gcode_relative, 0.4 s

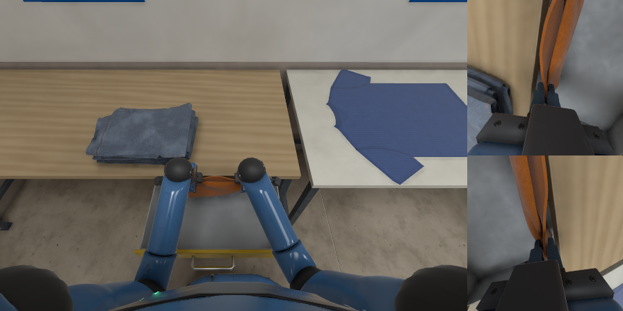R 486 -49 823, 34 0 -94, 94 0 34, 13. L 487 151 824, 34 0 -94, -94 1 -34, 8. Base. Head 0 55. Camera 103 0 1545, 57 0 -82, 0 -100 0

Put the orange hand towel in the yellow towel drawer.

T1 G91 G1 X-15.4 Y0.0 Z-19.5 A0.5 B0.8 C0.0 S9.7
T2 G91 G1 X-16.2 Y0.1 Z-19.4 A-0.3 B0.7 C0.3 S6.9
